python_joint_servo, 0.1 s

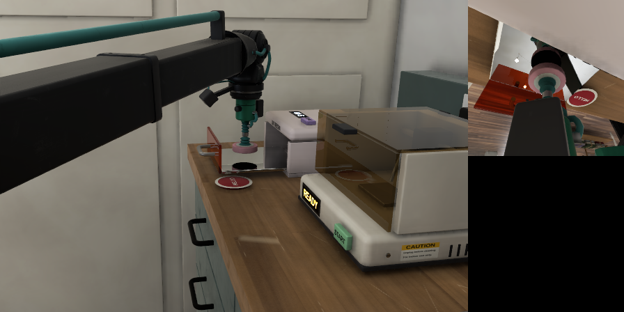R joints 79 94 280 261 0 -94 16, 244 -1000 43, 0 0 -100, -100 9 0, 0. Torso joints 530. Camera -254 -213 296, 53 -80 -28, -83 -56 1
arm.servo_j([1.379, 1.636, 0.280, 0.261, -0.001, -1.635, 0.278])
arm.gripper.move(0.000)
torso.move(0.530)

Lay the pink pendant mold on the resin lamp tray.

arm.servo_j([1.379, 1.631, 0.280, 0.261, -0.001, -1.630, 0.278])
